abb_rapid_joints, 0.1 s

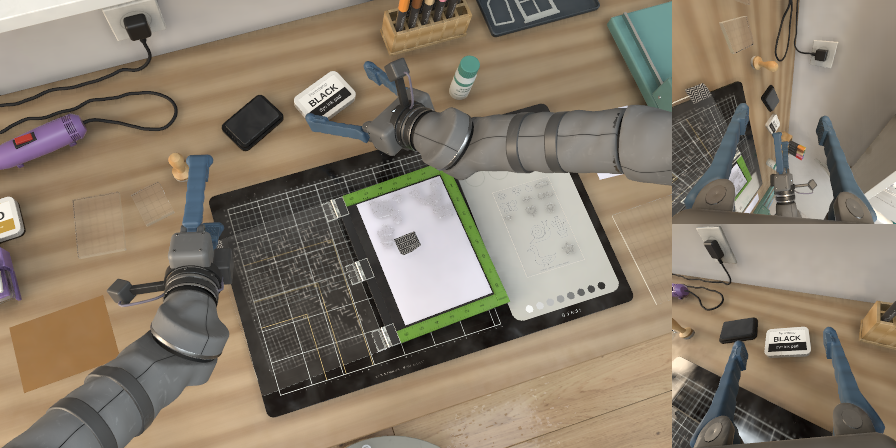R joints 85 51 -125 83 0 -24 -61, 729 -369 825, 82 11 -56, 13 -99 0, 119. L joints 96 11 -128 90 17 -39 32, 684 -86 912, 71 -49 -50, 41 -29 86, 107. Camera 345 -25 1768, 22 -20 -95, -61 -79 3
T_ROB_R: MoveAbsJ [84.6,50.7,-125.0,82.6,-0.2,-23.7,-61.4], vmax, fine, tool0;
T_ROB_R: g_MoveTo 119.1;
T_ROB_L: MoveAbsJ [95.8,11.1,-128.1,89.8,17.4,-38.6,32.1], vmax, fine, tool0;
T_ROB_L: g_MoveTo 107.3;

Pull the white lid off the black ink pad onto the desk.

T_ROB_R: MoveAbsJ [94.2,58.1,-129.4,95.5,9.6,-27.7,-69.8], vmax, fine, tool0;
T_ROB_R: g_MoveTo 124.0;
T_ROB_L: g_MoveTo 124.0;
